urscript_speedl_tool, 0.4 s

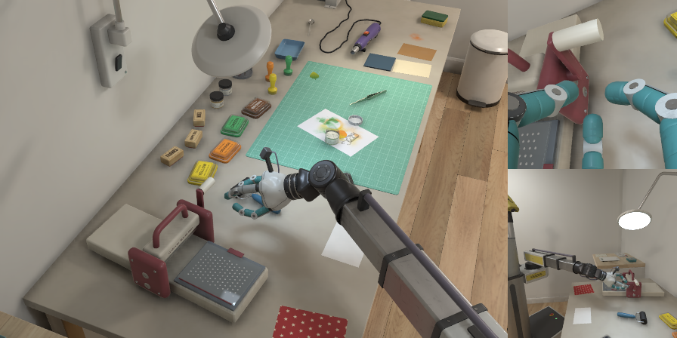R -46 932 989, -85 46 27, 53 71 45, 26, tips 0 -22 147, 18 11 146, -18 11 146. Camera 1822, 0 65 76, 100 0 0

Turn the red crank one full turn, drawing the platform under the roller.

speedl(in_tool([0.067, -0.008, -0.001, 0.14, 0.10, 0.38]), a=5)
rq_move(207)
set_thumb([0.000, 0.000, 0.000])
set_index([0.000, 0.000, 0.000])
set_middle([0.000, 0.000, 0.000])
